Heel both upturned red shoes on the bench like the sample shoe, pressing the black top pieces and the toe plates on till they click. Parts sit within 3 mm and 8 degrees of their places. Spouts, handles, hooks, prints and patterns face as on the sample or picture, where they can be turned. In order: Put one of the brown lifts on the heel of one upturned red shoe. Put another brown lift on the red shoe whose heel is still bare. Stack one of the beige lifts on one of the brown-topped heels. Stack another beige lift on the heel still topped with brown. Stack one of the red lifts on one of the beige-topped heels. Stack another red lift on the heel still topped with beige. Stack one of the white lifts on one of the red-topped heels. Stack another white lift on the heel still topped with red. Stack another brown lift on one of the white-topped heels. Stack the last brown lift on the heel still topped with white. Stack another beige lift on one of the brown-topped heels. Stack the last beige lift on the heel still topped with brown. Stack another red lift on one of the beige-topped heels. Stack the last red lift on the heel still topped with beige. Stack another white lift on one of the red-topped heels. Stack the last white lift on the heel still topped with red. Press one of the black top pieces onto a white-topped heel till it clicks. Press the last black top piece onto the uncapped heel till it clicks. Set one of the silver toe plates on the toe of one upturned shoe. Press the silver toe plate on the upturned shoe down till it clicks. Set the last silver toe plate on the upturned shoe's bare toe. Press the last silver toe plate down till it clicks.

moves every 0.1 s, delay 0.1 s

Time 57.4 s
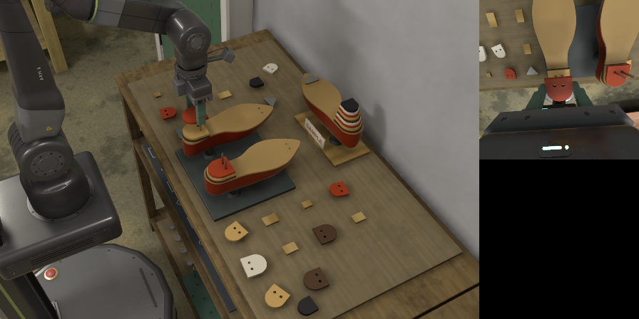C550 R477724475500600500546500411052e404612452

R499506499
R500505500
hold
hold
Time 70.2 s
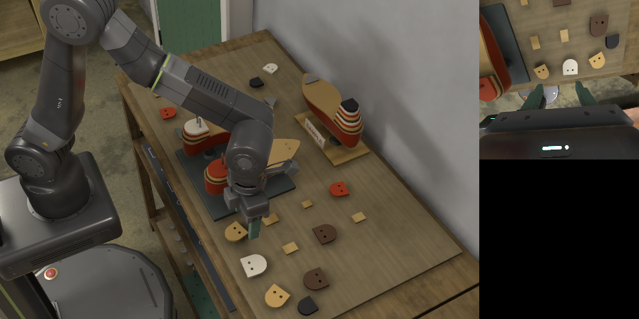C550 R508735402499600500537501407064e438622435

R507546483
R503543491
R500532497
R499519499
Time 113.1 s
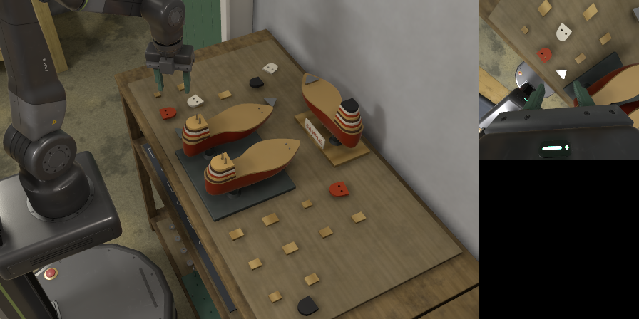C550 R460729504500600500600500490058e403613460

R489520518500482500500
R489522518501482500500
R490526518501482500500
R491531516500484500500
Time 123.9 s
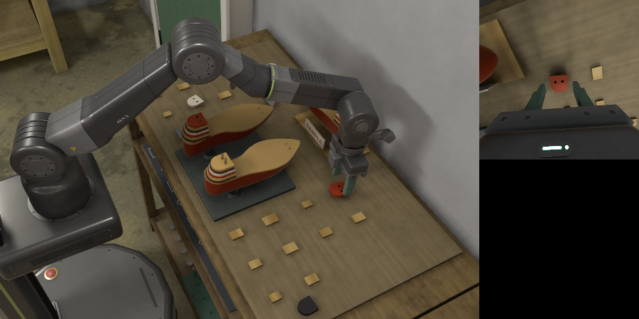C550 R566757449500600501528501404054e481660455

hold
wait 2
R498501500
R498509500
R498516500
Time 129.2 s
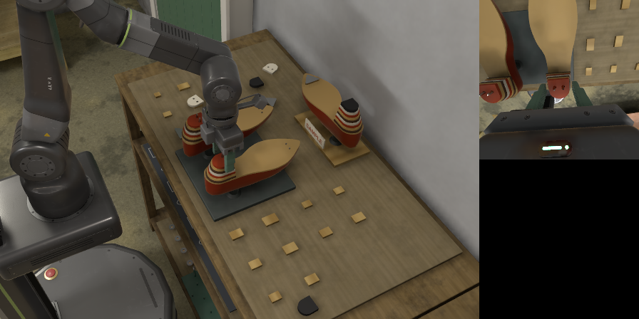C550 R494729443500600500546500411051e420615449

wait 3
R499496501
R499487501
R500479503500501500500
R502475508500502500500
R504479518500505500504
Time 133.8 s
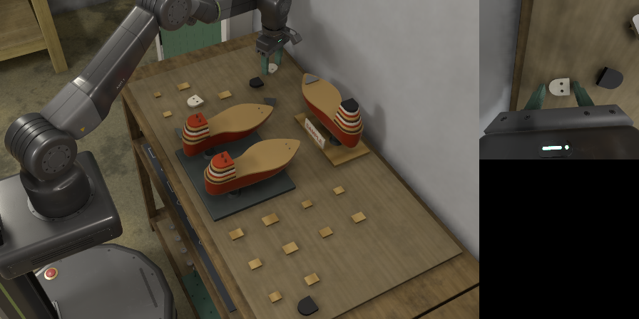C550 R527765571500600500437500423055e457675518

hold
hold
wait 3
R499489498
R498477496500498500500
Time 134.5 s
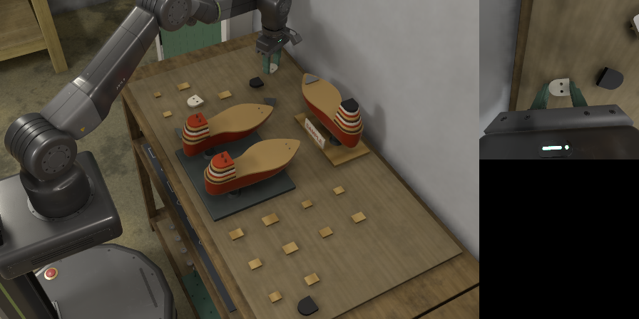C550 R527766571500600500437500423040e458675518

R493464487500490500500
R487458475500481500500
R481458464500472500500
R477465456500466500500
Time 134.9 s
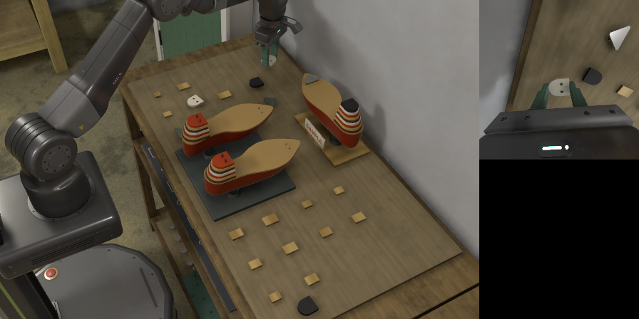C550 R524752566500600500449500414040e454663513

R475472453500463501500
R475475452499461501500
R474477451499460500500
R474479451500460500500
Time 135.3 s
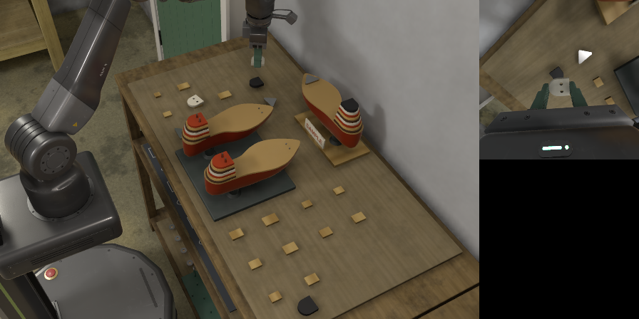C550 R514740546500600500500500400040e445642499

R474480451500460500500
R474481451499460500500
R474481451499460500500
R473482451499460501500
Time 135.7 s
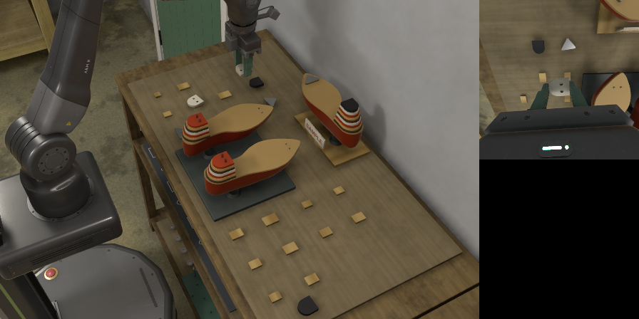C550 R503731525501600501557500418040e433627483

R474482451499460501500
R474482452499460500500
R474483452500460500500
R473484451500460500500
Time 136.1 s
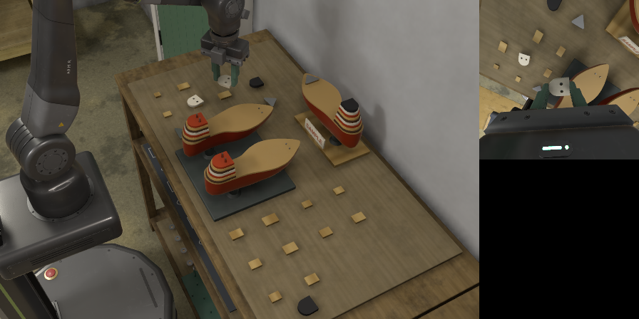C550 R492723505500600500593500464040e421618468

R474487451499460500500
R475491453499461500500
R479498461499467500500
R483505470499475500500
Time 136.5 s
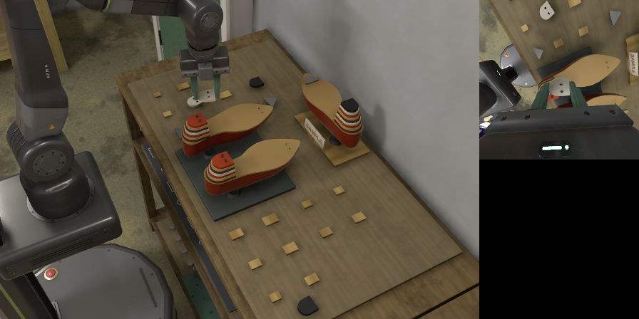C550 R481718484500600500598500522040e407613455

R491512483499485500500
R497514493500494500500
R499510498
hold
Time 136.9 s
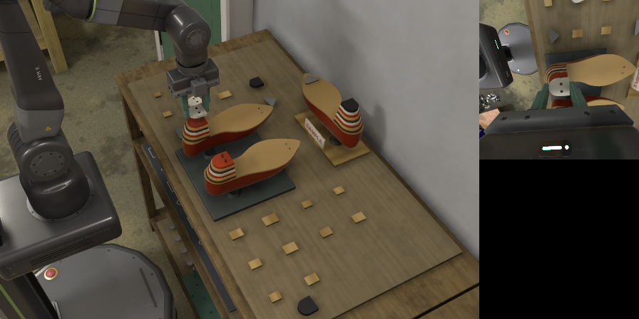C550 R477722475500600500589500545040e404612452

R499500500500500500500
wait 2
R500500500
R500501500
R500503500
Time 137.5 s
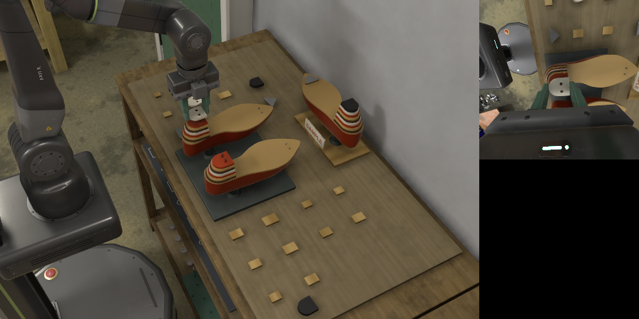C550 R477723475500600500589500545040e404612452

R500505500
R500506500
R500506500
R499505500
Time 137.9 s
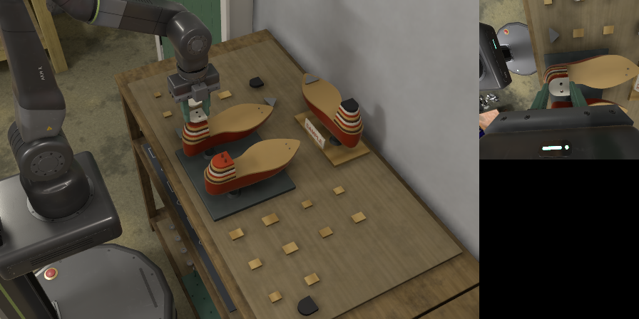C550 R477725475500600500589500545040e405612453

R499504500
hold
hold
hold
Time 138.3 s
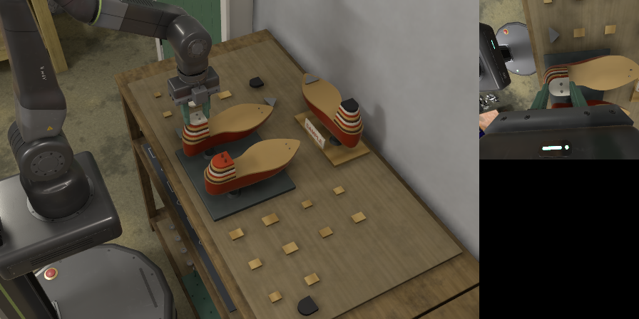C550 R477727475500600500589500545040e406612453

R500500500500500500512
hold
hold
hold
hold
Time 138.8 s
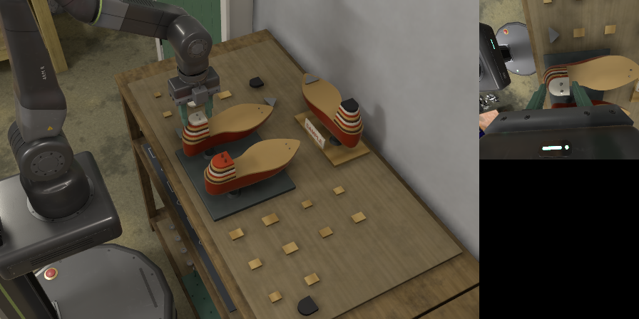C550 R477727475500600500589500545052e407612454

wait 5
R499496499
R499488500
R499481502500501500500
R499479506500504500500
R498483511500508500500
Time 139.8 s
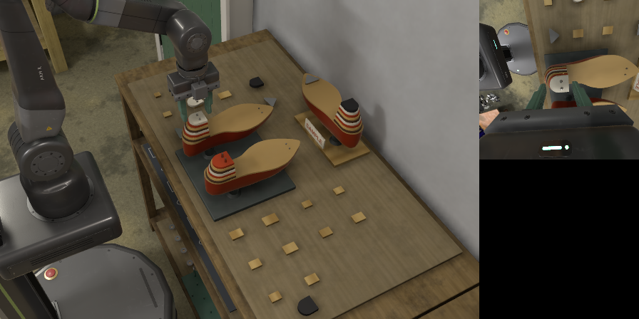C550 R477723476500600500589500545052e404612452

R498493518500513500500
R497502524500516500500
R497507526500518500500
R497509526500518500500
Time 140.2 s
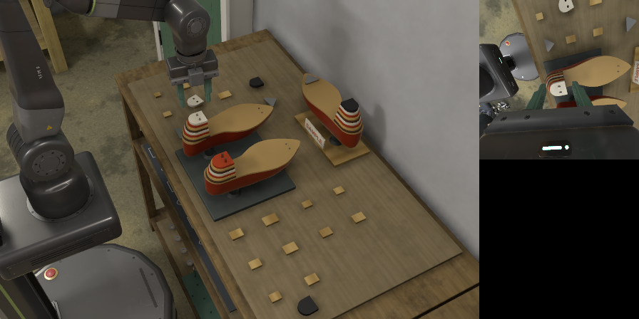C550 R476719483500600500596500529052e403612453

R497511525500518500500
R497513525500517500500
R497513525501517500500
R496513525501518500500
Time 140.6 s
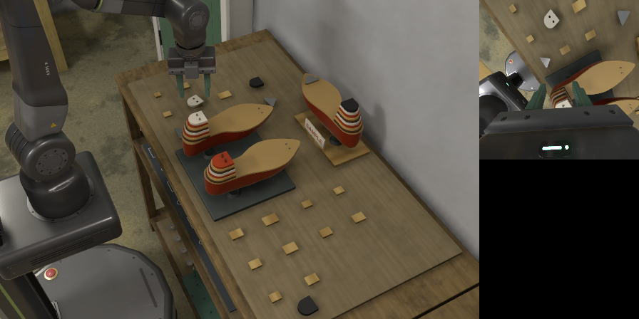C550 R475724494500600499600500502052e407613458

R496513525501518500500
R497513525500518500500
R497513525500517500500
R497514525501517500500
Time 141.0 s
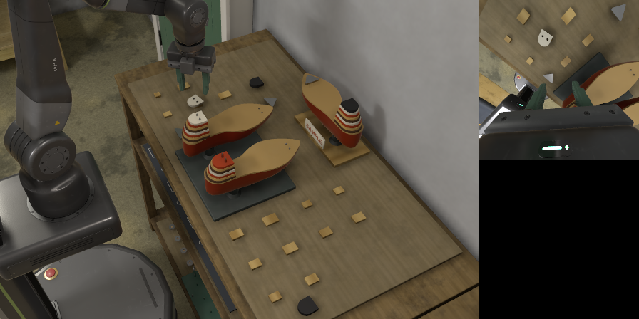C550 R473730505500600499597500475052e411615465

R496515524501518500500
R496515524500518500500
R497516525500517500500
R497519525501517500500
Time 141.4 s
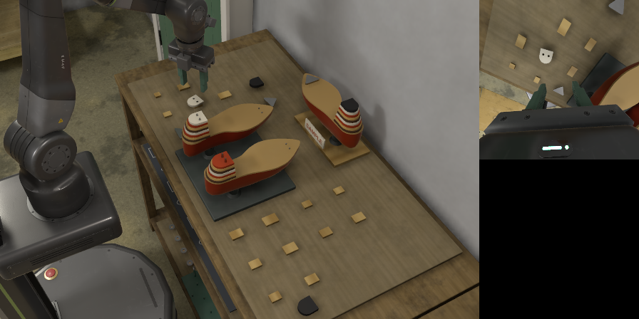C550 R472736516500600499587500451052e415618474

R497522524501518500500
R497525523500517500500
R497531519500513500500
R498532512501509500500
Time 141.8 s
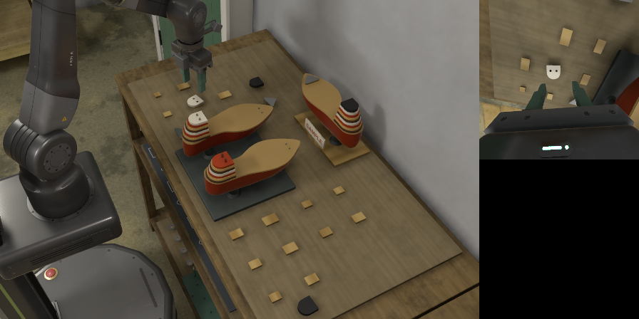C550 R471746527500600499572500430052e420623484

R499526505
R499516501
R499506499500500500500
hold
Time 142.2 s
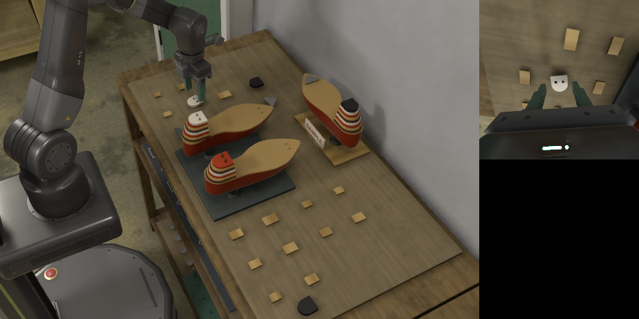C550 R470757531500600500566500425052e424628492

hold
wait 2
R499503499
R499511498
R499516498
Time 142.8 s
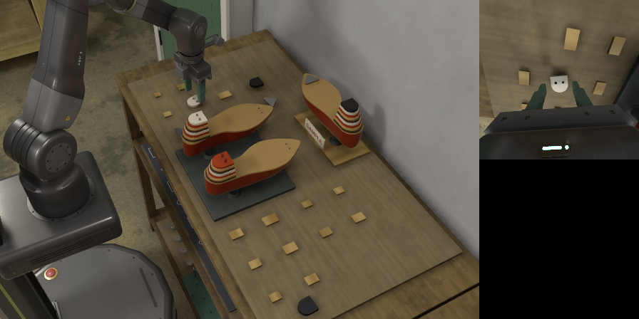C550 R470758531500600500566500424052e425628493

R499513499
R499507499500499500474
hold
R500500499
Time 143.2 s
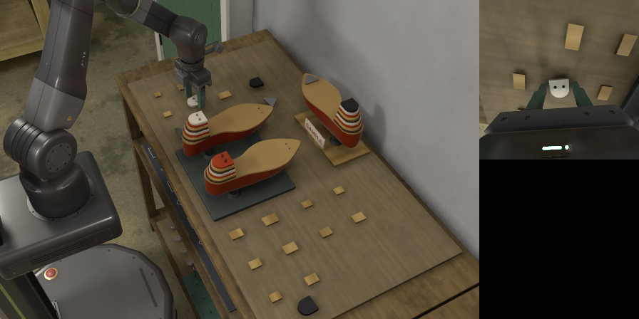C550 R470764530500600499566500425052e427631496

hold
hold
hold
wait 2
R500489499
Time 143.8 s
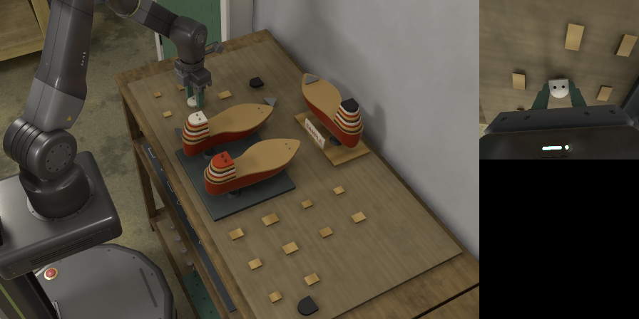C550 R470764530500600499566500425037e427631496

R500477498
R501459492501501500500
R503446484
R506442472500502500500
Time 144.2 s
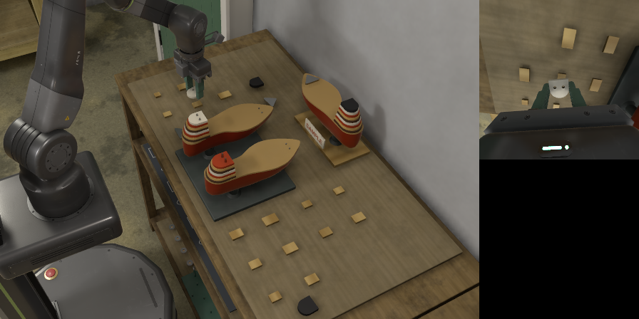C550 R471751528500600500566500425037e423626490

R510447462499503500500
R512454454499504500500
R513460448500504500500
R514466444500505500500
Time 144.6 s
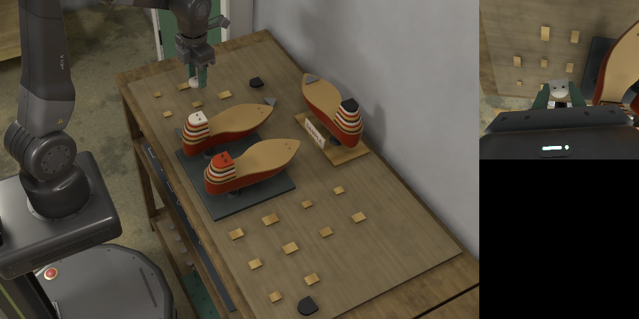C550 R475729512500600500562500422037e415617471

R515471442499505500500
R516478439499505500500
R517484437499505500500
R518491435499505500500
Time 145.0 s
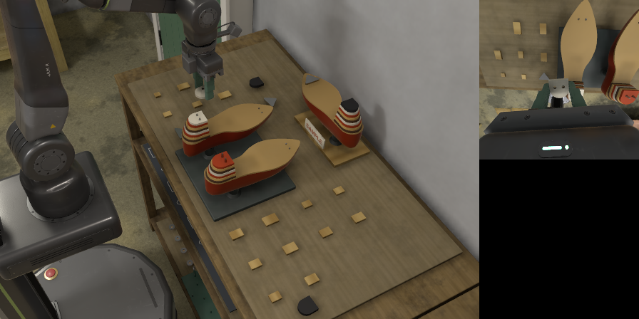C550 R482718486500600501556501417037e408613457

R518496435499505499500
R517500435499505499500
R516503436499505500500
R515508445499505500500
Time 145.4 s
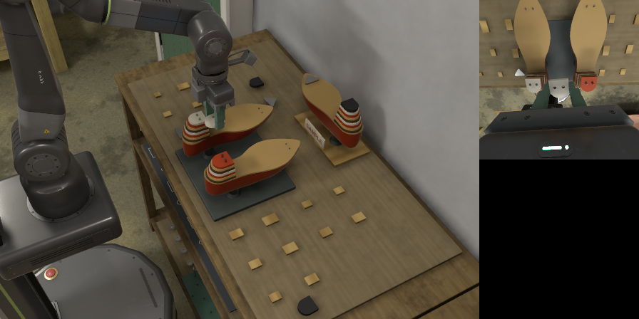C550 R489716459500600501550501413037e408612451

R512512457499504500500
R507515475
R503516490
R500511498
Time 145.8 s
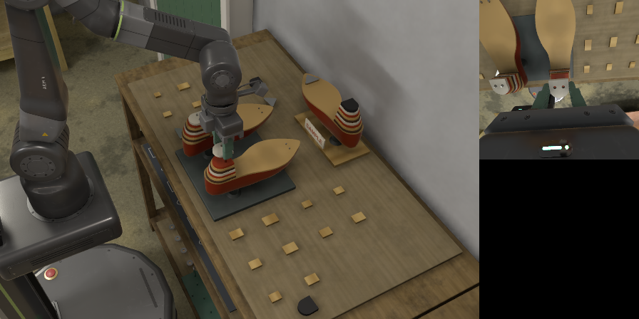C550 R494721443500600501546501411037e415614448

hold
hold
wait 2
R499502500
R499504500
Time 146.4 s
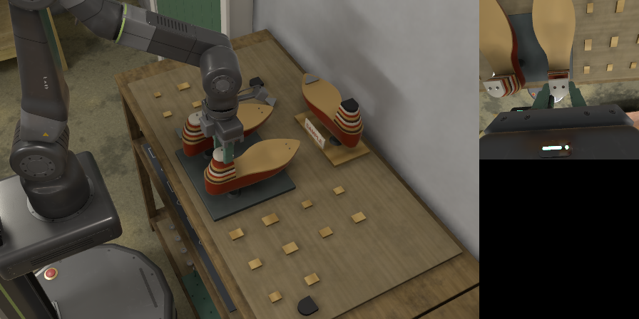C550 R494723443500600500546500411037e416614448

R500505500
R500505501
R499505501
R499505500
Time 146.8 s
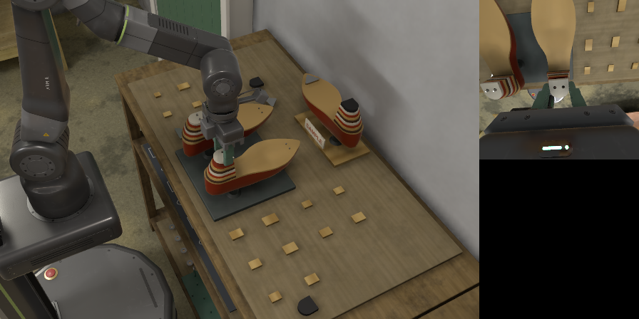C550 R494725443500600500546500411037e418614449

R499505500
hold
hold
hold
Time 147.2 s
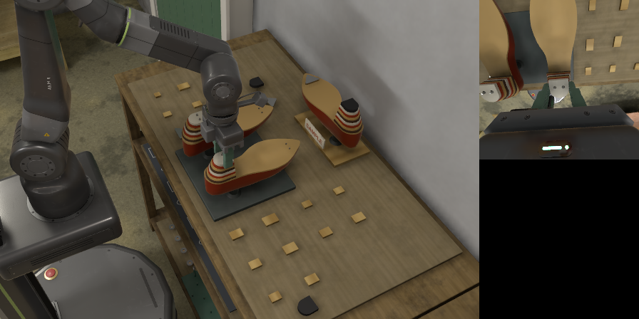C550 R494727443500600500546500411037e419615449

R499499500500500500511
hold
hold
hold
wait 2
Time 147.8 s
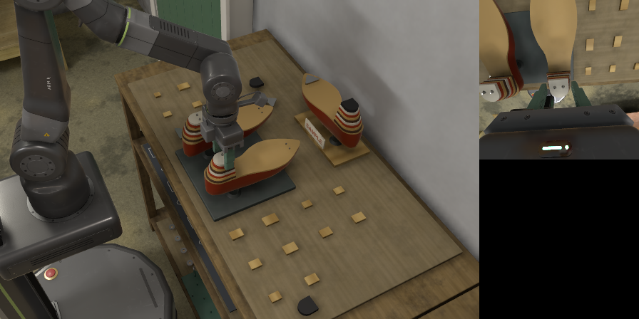C550 R494727443500600500546500411048e419615449

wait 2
R500496500
R500488500
R502481496
R506478489
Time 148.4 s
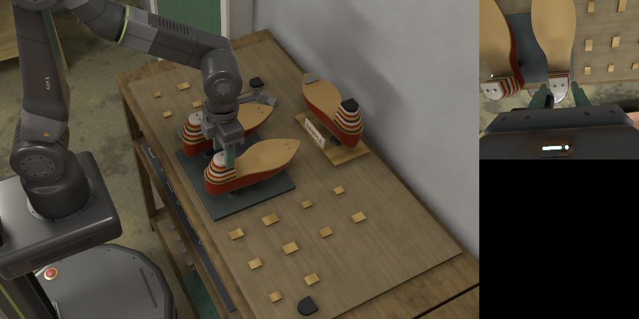C550 R494724443500600500546500411048e418614449

R512483479
R520494468500499500500
R525504459
R527511456
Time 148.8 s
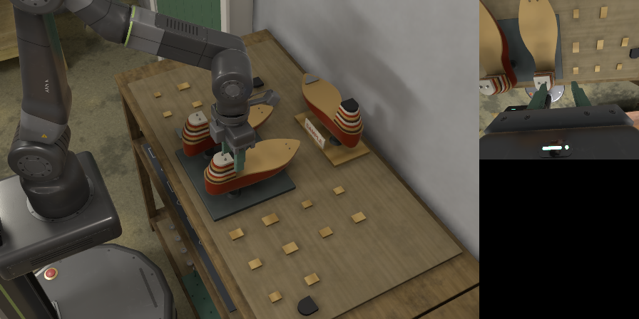C550 R501719433500600500547500412048e420615446

R527514457499499500500
R527516458
R526516458500499499500
R526516458500499499500
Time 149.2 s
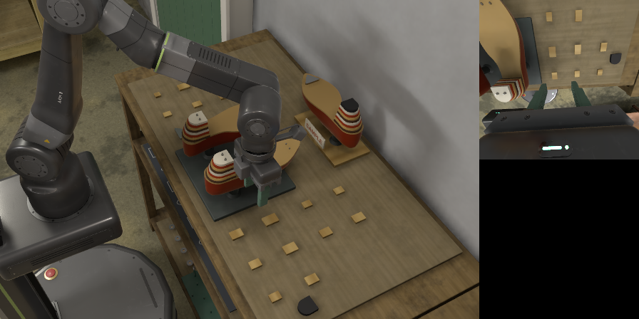C550 R513725414499600500548500412048e435620440

R526517458
R526518458499499500500
R525519459
R525519460499499499500
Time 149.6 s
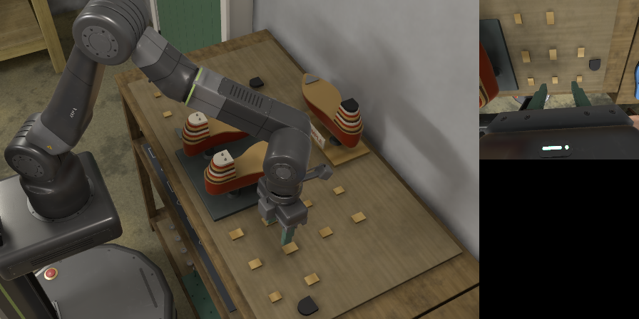C550 R525733395499600500549501413048e450629431

R524521460500499499500
R524524461500499499500
R522529465
R517534473499499500500
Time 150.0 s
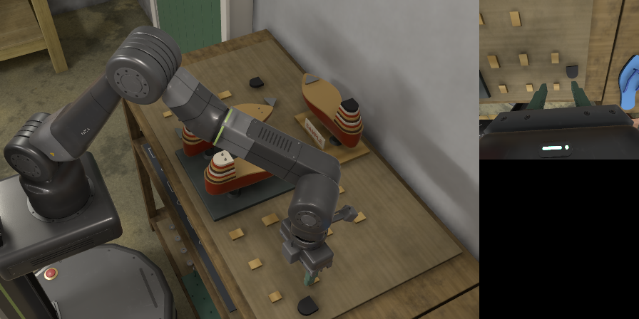C550 R536743378500600501550501414048e463641421

R510534482
R504526491
R500516498
hold
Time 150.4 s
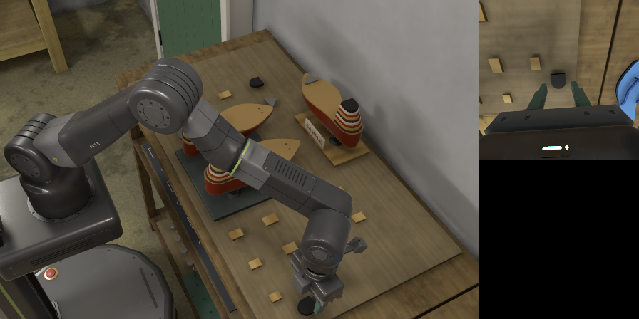C550 R540756371499600500551500414048e471653415

R499501501
hold
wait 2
R499503501
R499513501
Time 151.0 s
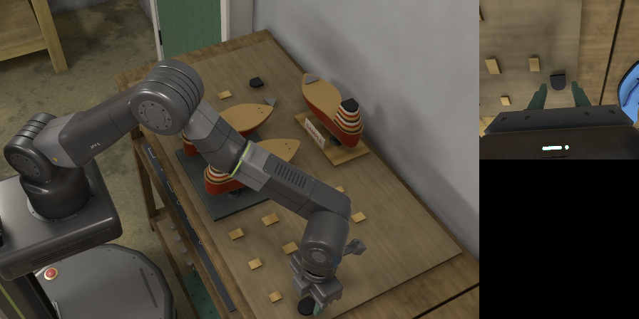C550 R540758371500600500551500414048e472653415

R498520501500499499500
R498517501
R498509500500500500475
R499503500
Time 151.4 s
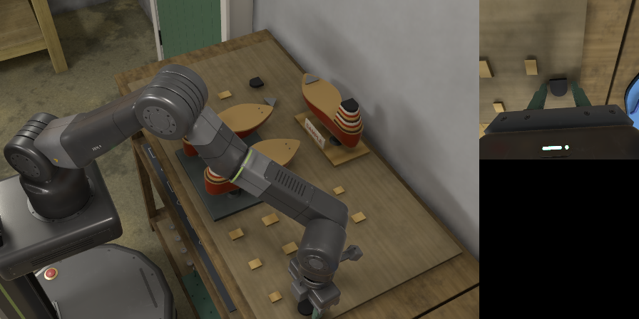C550 R540764372500600500552500414048e474656414

hold
hold
hold
hold
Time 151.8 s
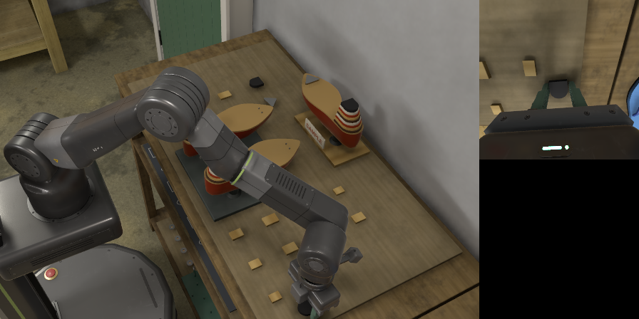C550 R540766371500600500551500414034e474657414

hold
hold
R499490501
R497479503
R493464510
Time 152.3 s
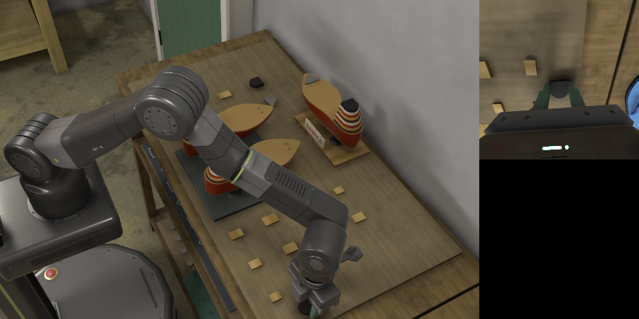C550 R540763372500600500551500414034e474656414

R487455519
R481454529500501500500
R475459537
R471465543
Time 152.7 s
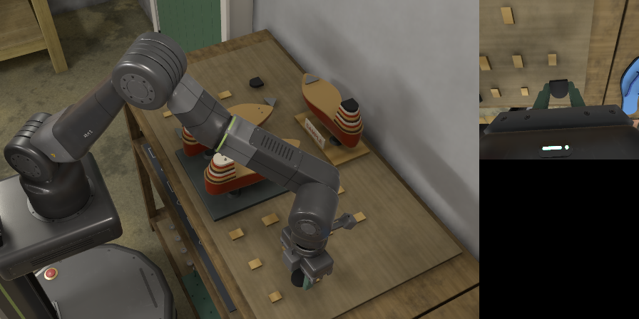C550 R534745381500600500551499414034e465644420

R470468546500501500500
R470471547501502500500
R469473548
R468474548500501501500
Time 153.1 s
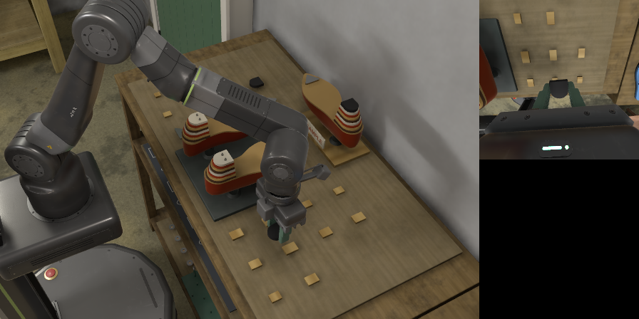C550 R522732401501600500549499413034e449629432

R468475549500502501500
R469477549
R468479549501501500500
R468483550501501500500
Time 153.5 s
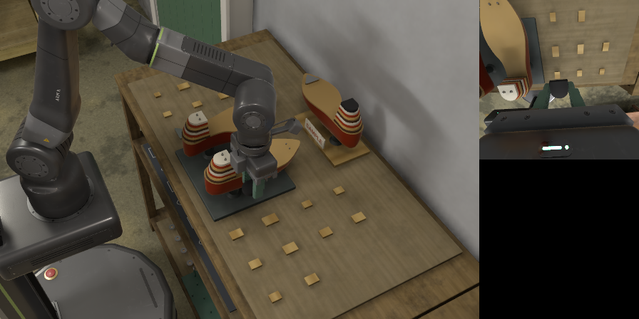C550 R508722421500600500547499412034e432619442

R468488549500501500500
R473498541500501501500
R480506531501501501500
R489512518
